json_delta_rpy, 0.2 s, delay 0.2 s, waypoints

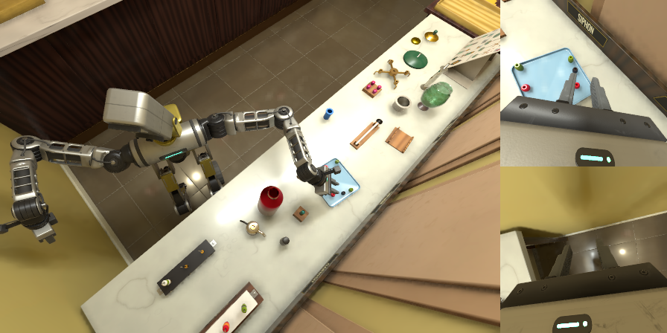R 236 -529 970, 13 -39 -91, -95 -31 0, 45. L 511 585 951, 40 66 -63, 85 -52 0, 28. Base. Camera 618 96 1905, -33 18 -92, 41 91 4

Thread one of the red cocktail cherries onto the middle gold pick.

{"left": {"position": {"x": 4.4, "y": 15.2, "z": -72.0}, "rotation": {"roll": 0.7, "pitch": -0.7, "yaw": 2.0}}, "base": {"forward": -0.2, "left": 0.1, "turn_left": 0.0}}
